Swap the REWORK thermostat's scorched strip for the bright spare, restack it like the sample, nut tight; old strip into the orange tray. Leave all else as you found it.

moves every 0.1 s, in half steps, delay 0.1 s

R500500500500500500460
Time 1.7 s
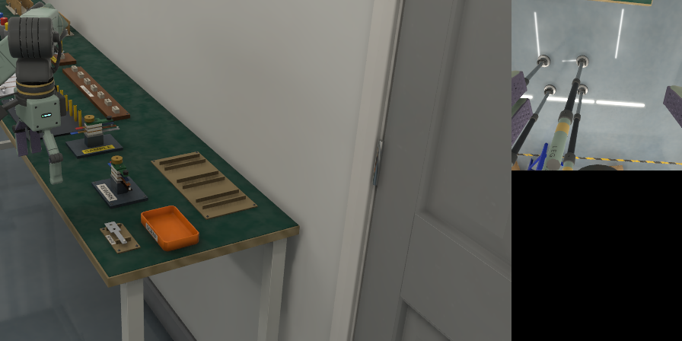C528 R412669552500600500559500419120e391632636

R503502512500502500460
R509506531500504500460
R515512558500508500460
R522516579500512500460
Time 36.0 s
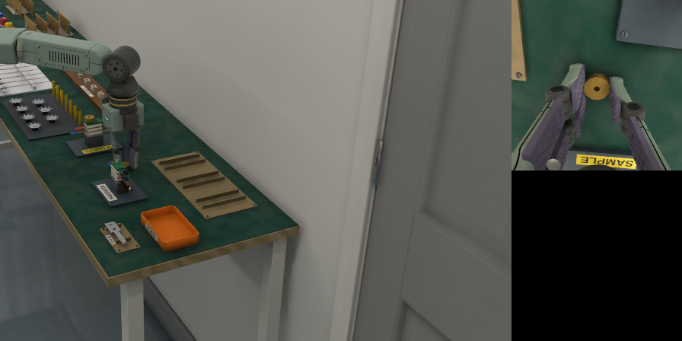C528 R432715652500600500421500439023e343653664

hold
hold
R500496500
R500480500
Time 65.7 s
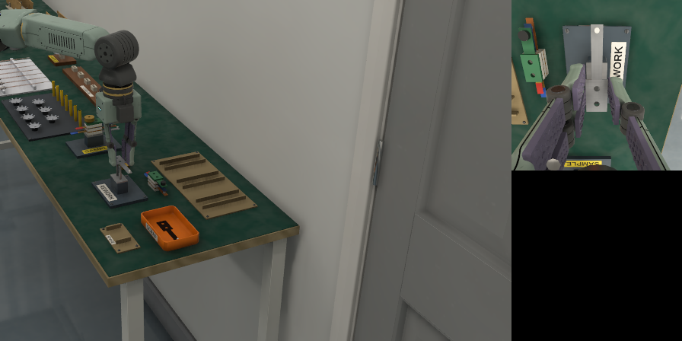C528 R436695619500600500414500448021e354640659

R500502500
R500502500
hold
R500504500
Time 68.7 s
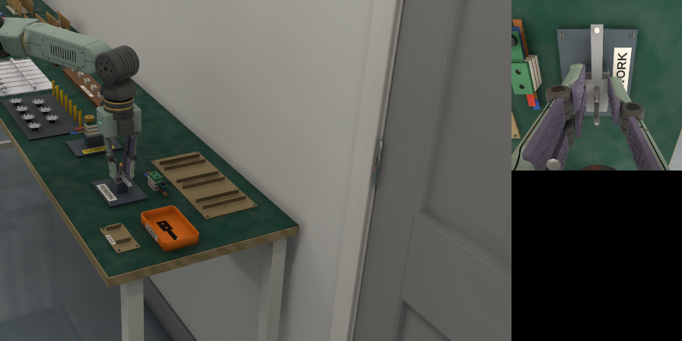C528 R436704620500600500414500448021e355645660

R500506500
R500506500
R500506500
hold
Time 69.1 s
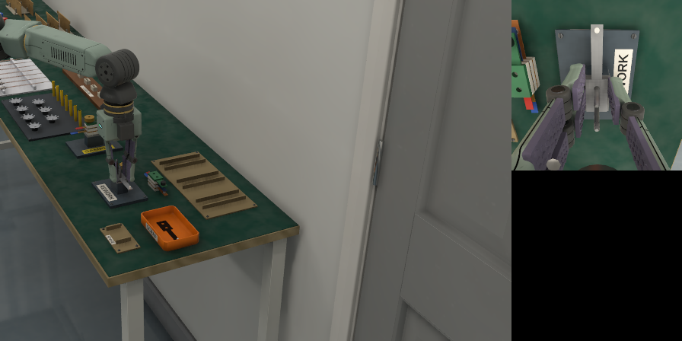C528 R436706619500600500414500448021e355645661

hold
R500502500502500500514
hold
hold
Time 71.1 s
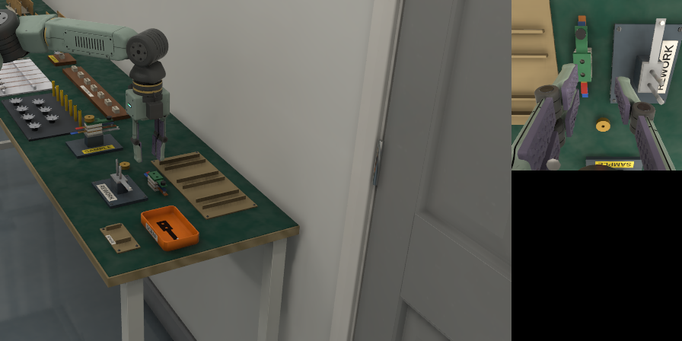C528 R452699630499600500414499448036e366645657

R512538510
R504526501
hold
hold
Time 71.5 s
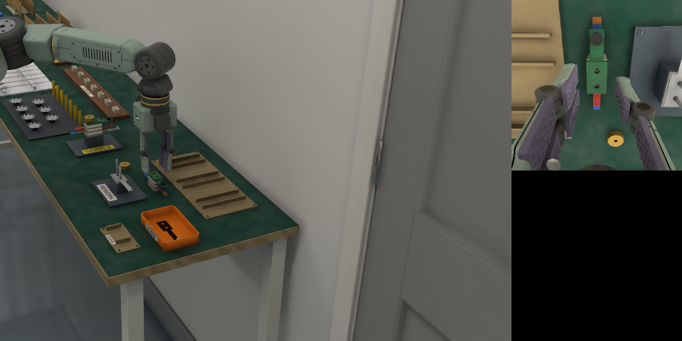C528 R454705631500600500414500448036e367647658

hold
R500516500500498500497
R500532502
R500540502
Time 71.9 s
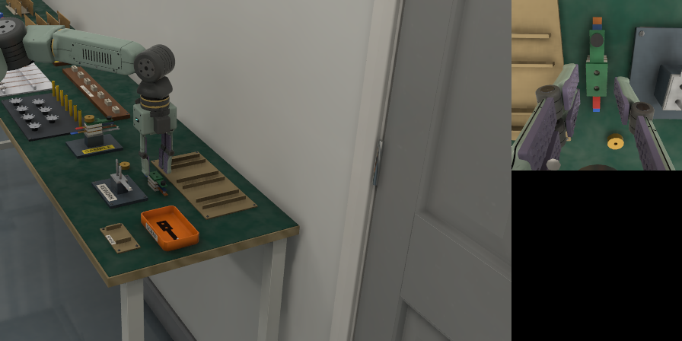C528 R454708631500600500415500447033e367649658

R500536500
R500530500
R500522500
hold
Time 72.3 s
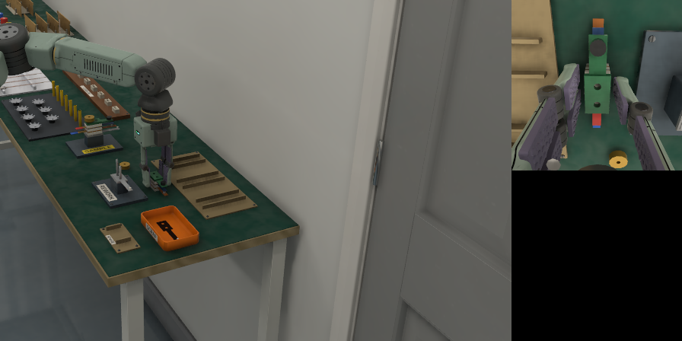C528 R454715631500600500415500447033e368652659

hold
R500500500
hold
R500500500500500500484
hold
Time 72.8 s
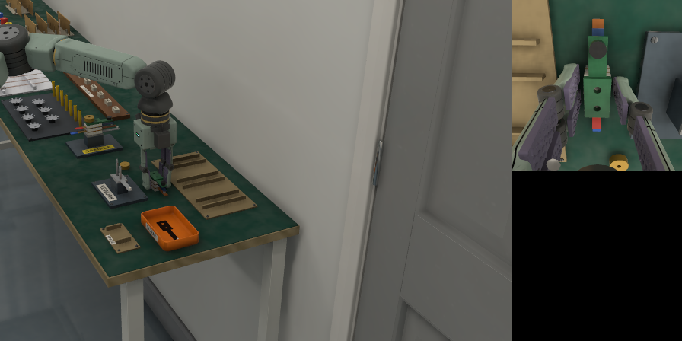C528 R454715631500600500415500447031e368652659

hold
hold
hold
hold
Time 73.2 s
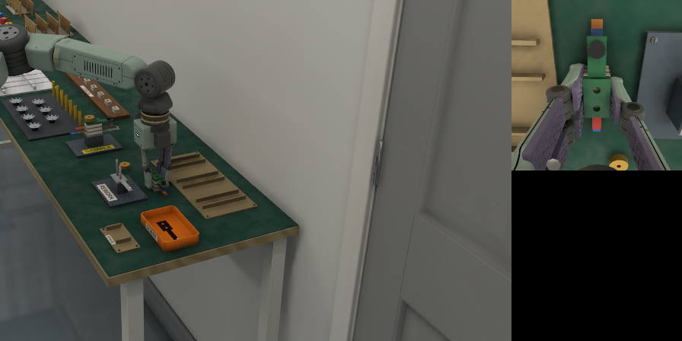C528 R454715631500600500415500447022e368652659

R500498500500500500492
R500482500
R498462498
R489440494
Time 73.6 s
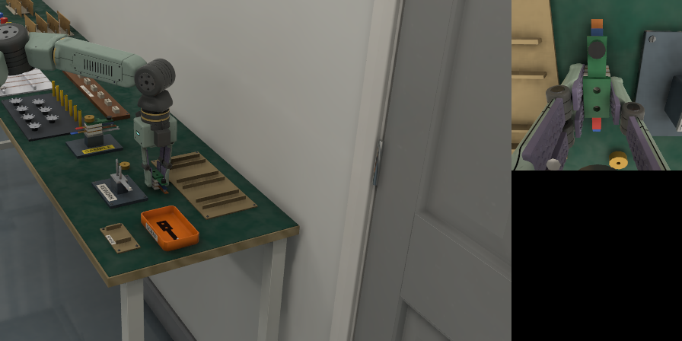C528 R454713631500600500415500447022e368651659

R479428490
R470420486
R462422484
R452442478e464478502
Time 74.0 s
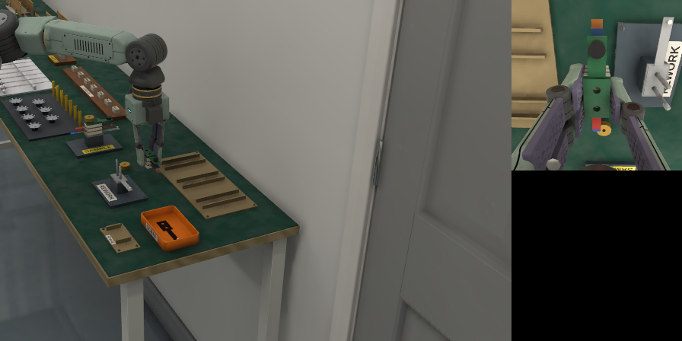C528 R447695629500600501415501447022e362642657

R445466473e460486505
R445488473
R450500476498502500500
R466512485
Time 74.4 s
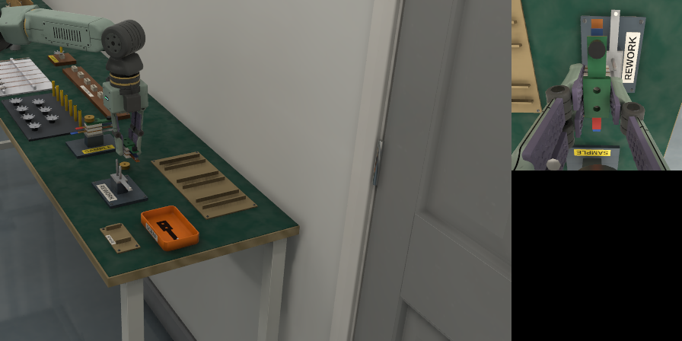C528 R436691623501600501415501448022e353639659

R484518493
hold
R500504498
hold
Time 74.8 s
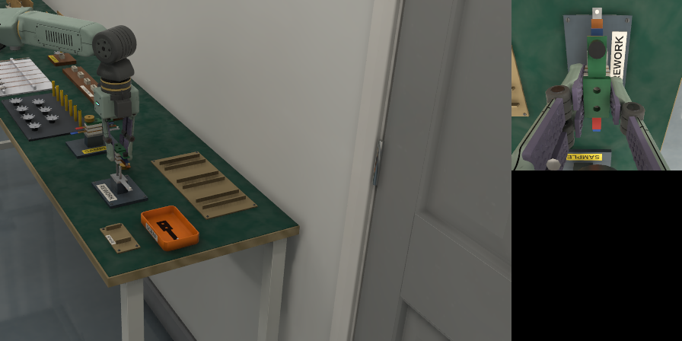C528 R434694622500600500414500448022e352640659

R500500500
hold
R500502500
R500502500500502500500
R500502500
R500502500
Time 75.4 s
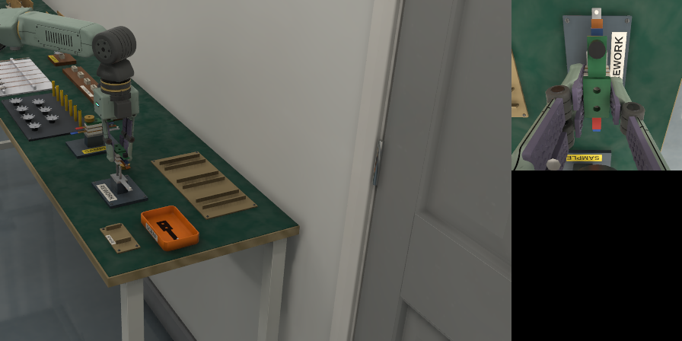C528 R434694622500600500414500449022e352640659

R500502500
R500502500
R500502500
R500502500
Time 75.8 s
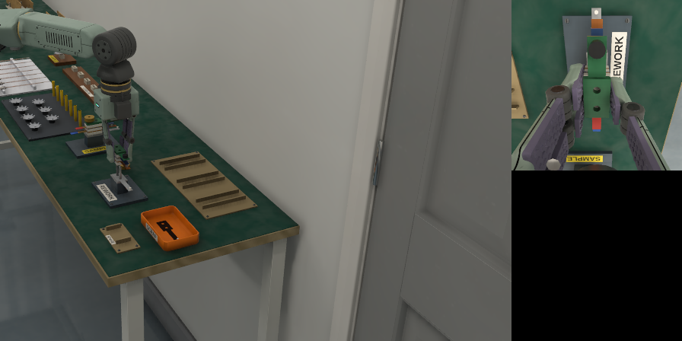C528 R434695622500600500414500449022e352641660

R500504500
R500504500
R500504500
R500504500
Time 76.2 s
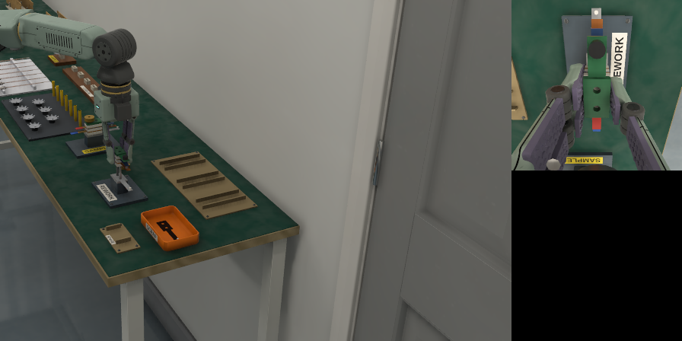C528 R434696622500600500414500449022e352641660

R500504500
hold
R498502500
hold
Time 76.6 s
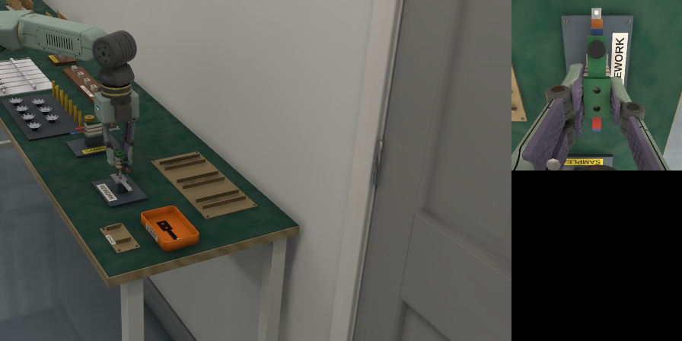C528 R434696622500600500414500449022e352641660

hold
R502502500
hold
hold
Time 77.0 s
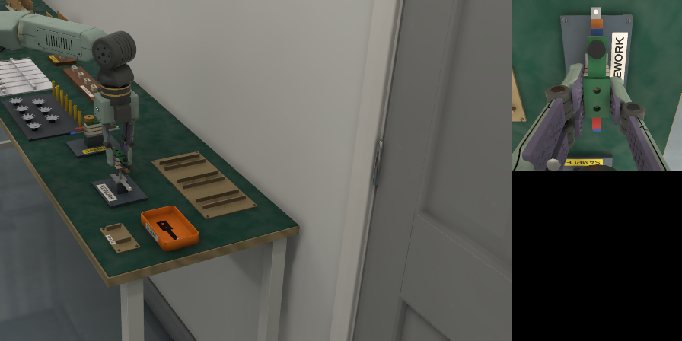C528 R434697622500600500414500449022e352641660

R500500502
R500502502
R500504500
R500506500
R500508500
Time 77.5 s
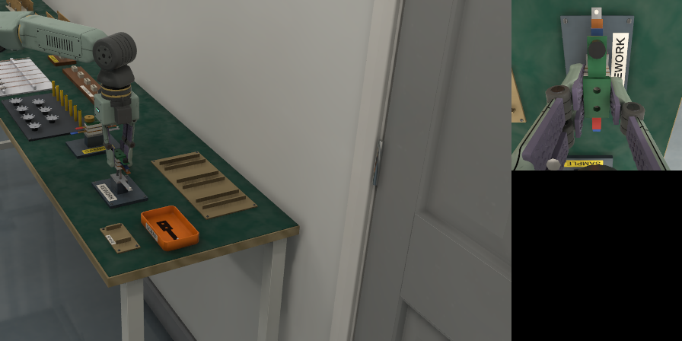C528 R434698622500600500414500449022e352642660

R500510500
R500512500
R500512500
R500512500
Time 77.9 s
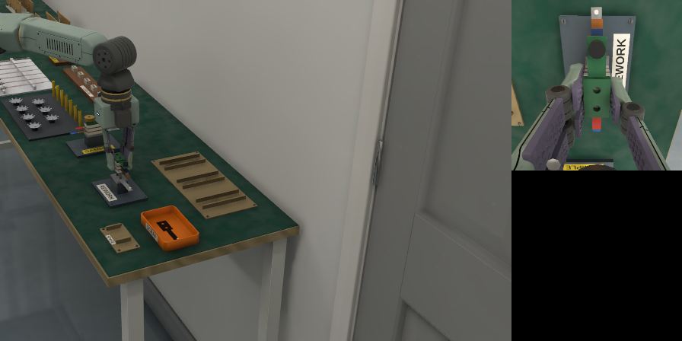C528 R434700622500600500414500449022e352643660

R500510500
R500510500
R500510500
R500510500
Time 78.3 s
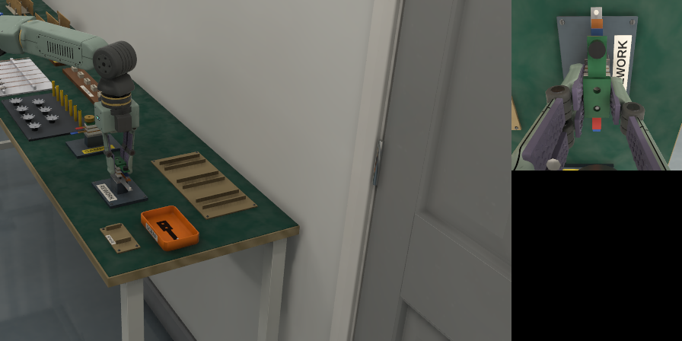C528 R434702622500600500414500449022e352644661

R500510500
R500510500
R500506500
R500504500
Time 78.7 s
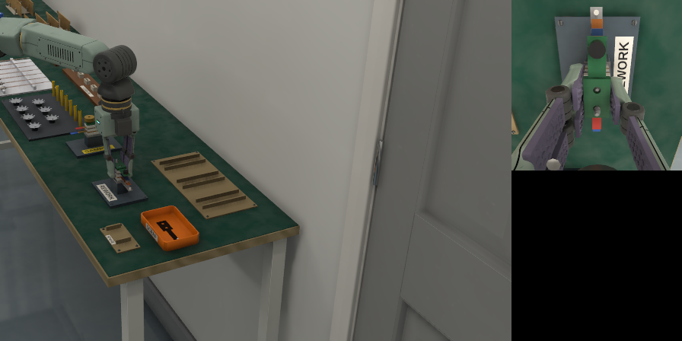C528 R434705622500600500414500449022e352645661

R500504500
hold
R500500500
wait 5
R500500500500500500514
hold
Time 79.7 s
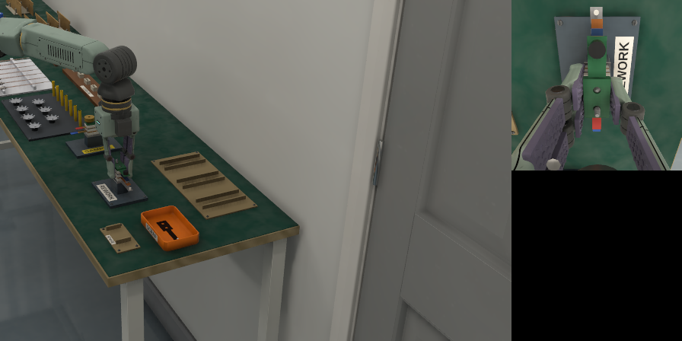C528 R434705622500600500414500449022e352645661

hold
hold
hold
R500490500
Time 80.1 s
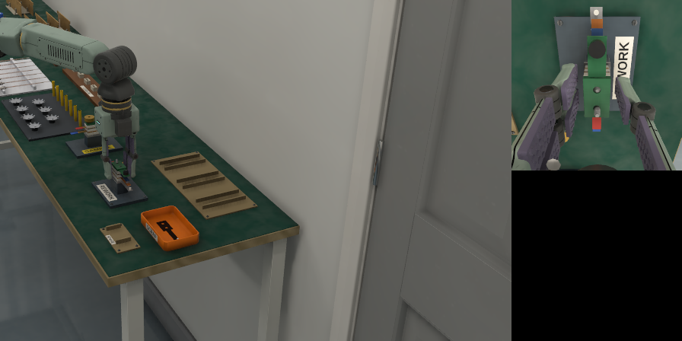C528 R434705622500600500414500449036e352645661

R500476500
R500460500
R500448500
R500448508
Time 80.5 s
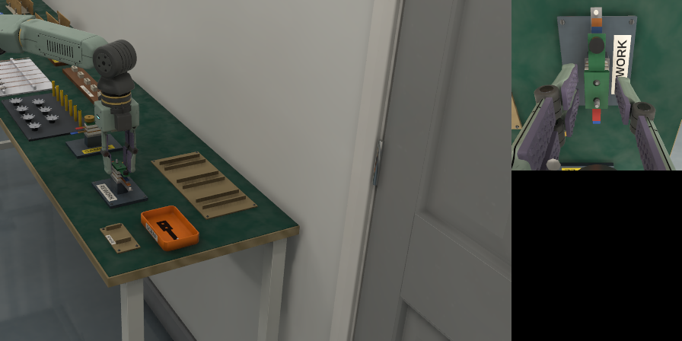C528 R434699622500600500414500449036e352641660

R498458519500498500500
R497478544500494502500
R497500570500492500500
R496524591500492500500
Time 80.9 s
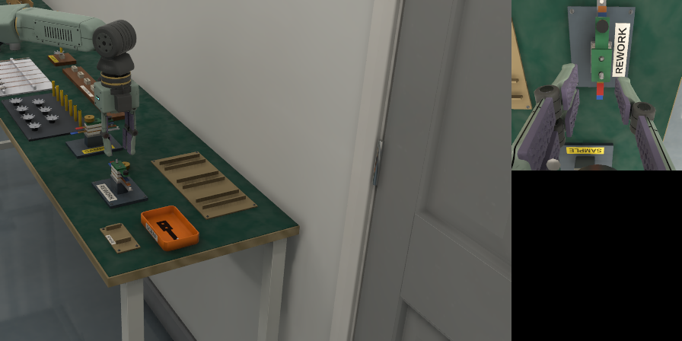C528 R434691629500600500415500447036e348640660

R493542596500492500500
R495554587500492500500e479540517
R496564573500492500500
R498560546502494500500
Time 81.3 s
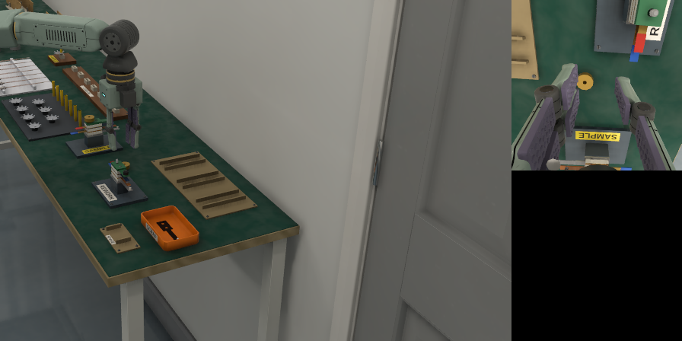C528 R433701647500600499419500442036e343647663

R498548521
R501528504
R500512500
hold
